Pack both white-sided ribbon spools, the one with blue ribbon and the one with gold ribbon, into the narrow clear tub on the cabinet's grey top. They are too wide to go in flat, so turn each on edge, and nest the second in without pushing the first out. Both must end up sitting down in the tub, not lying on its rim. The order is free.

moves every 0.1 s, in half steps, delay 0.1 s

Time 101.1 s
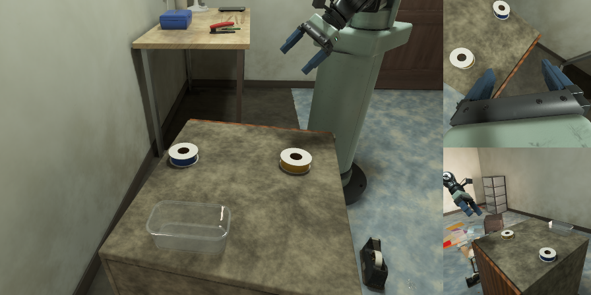C533 R550563460432572492454465581094e603523486

hold
R504502484496504501500
R511508460493510504500
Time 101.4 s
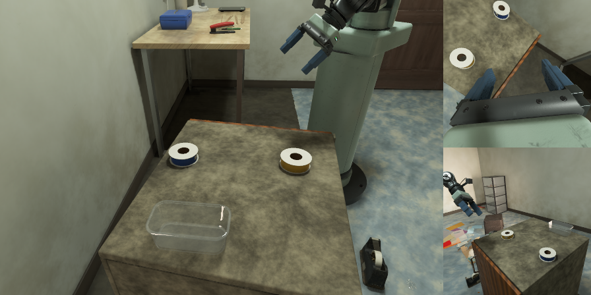C533 R550563460431572492454465582094e603523486

R518516433487518507500
R522522415483522509500
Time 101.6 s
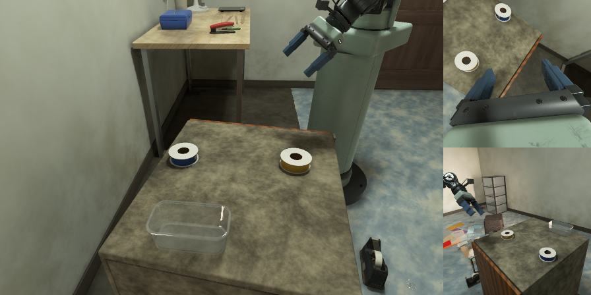C533 R552564455430571493458467585094e604524482

R525528404482524510500
R525536406482522510500
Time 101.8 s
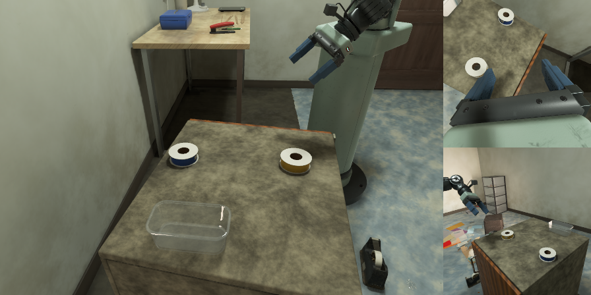C533 R554567445427568494467472590094e606527473

R522544407482522513500
R519548412482522513500
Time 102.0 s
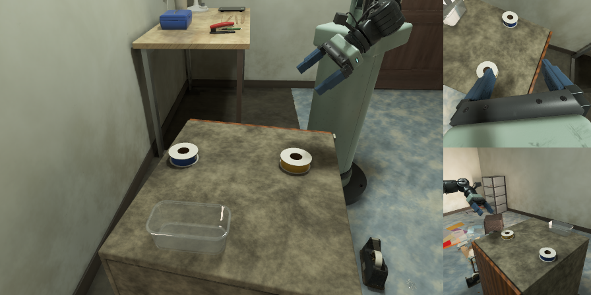C533 R557571435424565496476477594094e609531463

R518556414483520511500
R516562418485520513500
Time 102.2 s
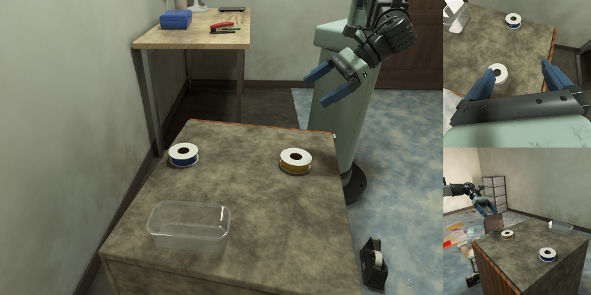C533 R559576426420561499484482597094e612537453

R511572426485522516500
R507580433485522516500
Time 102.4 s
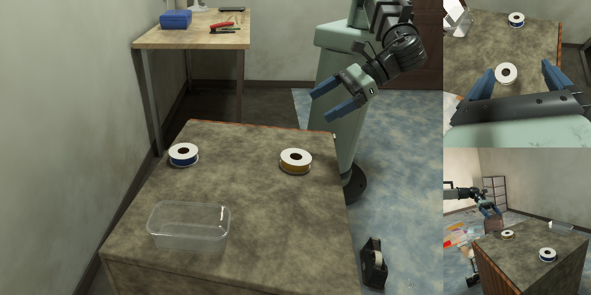C533 R560582418417556501492486599094e614545443

R500588446486520517500
R493592459489520517500
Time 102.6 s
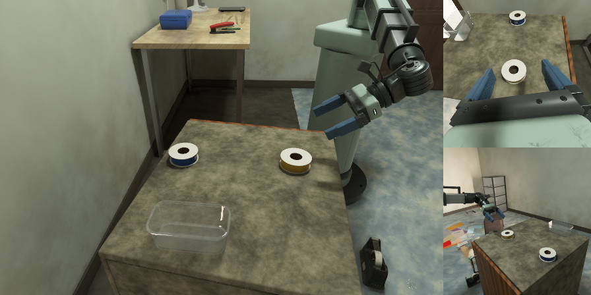C533 R561591411414552505501492600094e616555434

R488590472490518516500
R489574486492514511500
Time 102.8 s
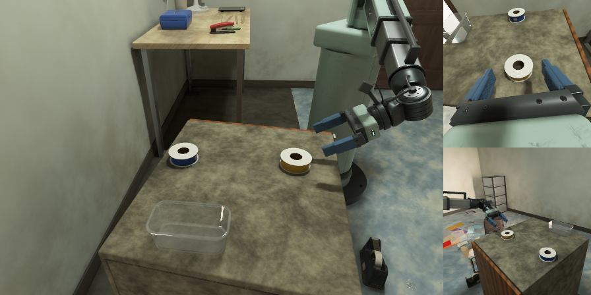C533 R560601407412546510509496600094e617566427

R491548497493508507500
R496522501497504503500
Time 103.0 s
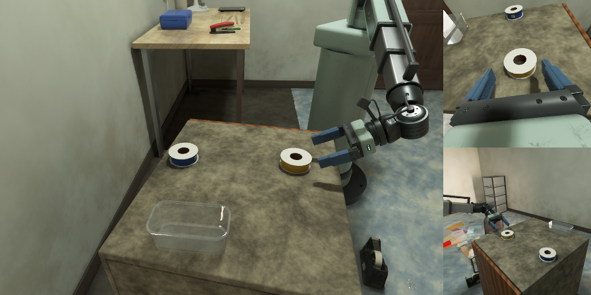C533 R558608406410543512513499599094e616575423

hold
hold
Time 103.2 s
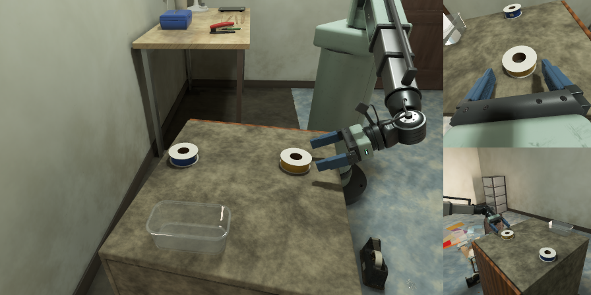C533 R558610407410542513514500599094e616578422

R487510504
R475522511
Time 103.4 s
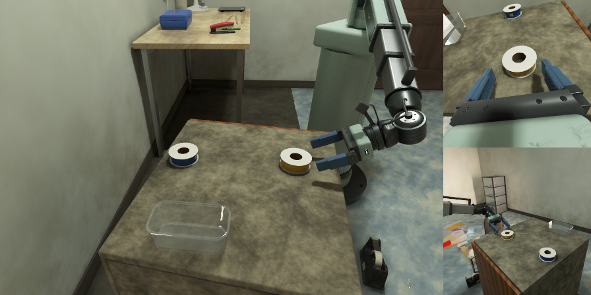C533 R558610407410542513514500599094e616578422

R463528514
R459526513
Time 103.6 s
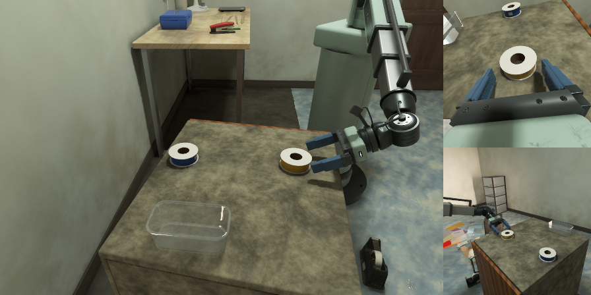C533 R555612408410542513514500599094e614580423

R458520512
R466510506
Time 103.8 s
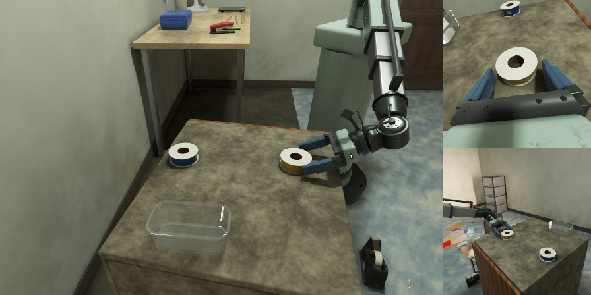C533 R550615409410542513514500599094e610582424

R477504503
R492502500
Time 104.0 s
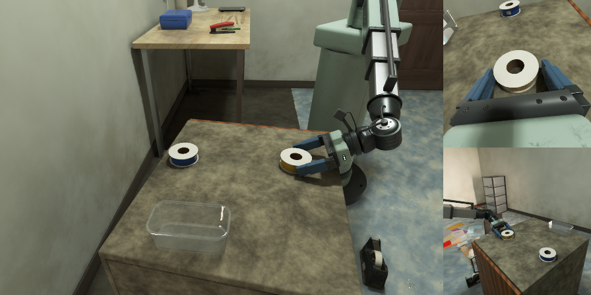C533 R547616410410542513514500599094e607583425

hold
R500500500500500500475
hold
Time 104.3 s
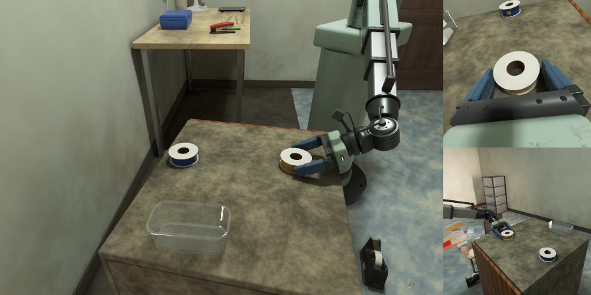C533 R546616410410542513514500599094e606584425

hold
hold
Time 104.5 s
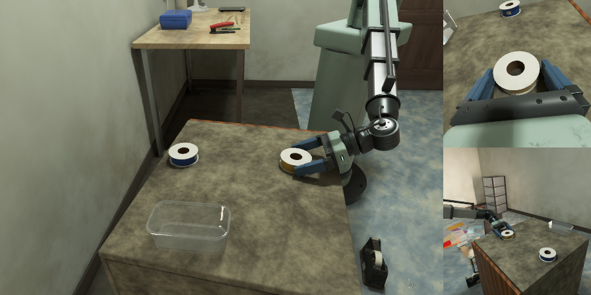C533 R546616410410542513514500599089e606584425

hold
hold
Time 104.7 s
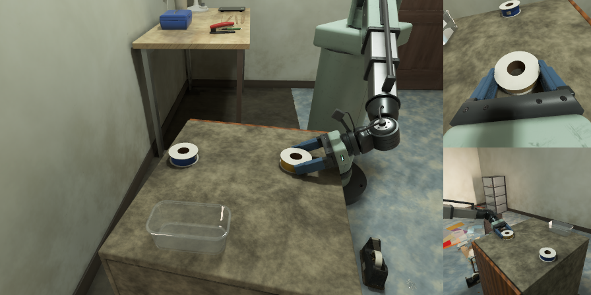C533 R546616410410542513514500599079e606584425

hold
hold
R497478497499504493500
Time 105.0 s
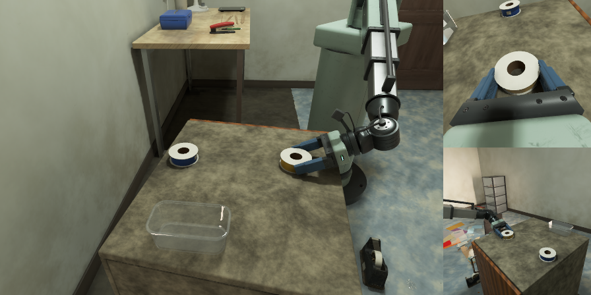C533 R546616410410542513514500599079e606583425

R493454493497508486500
R486444489496518479500
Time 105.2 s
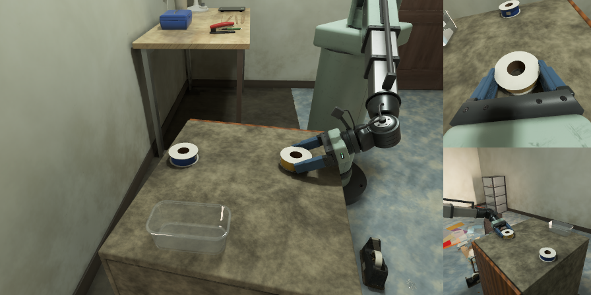C533 R546613409412545514516500599079e605582424

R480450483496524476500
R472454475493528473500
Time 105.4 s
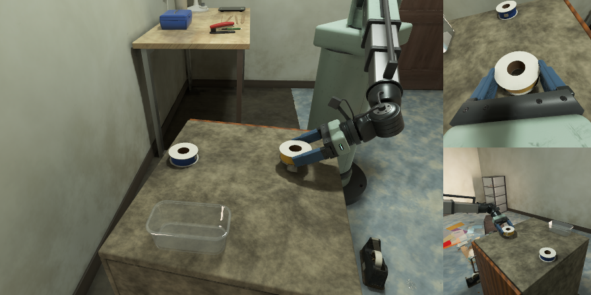C533 R544607408417553519523500597079e602573421

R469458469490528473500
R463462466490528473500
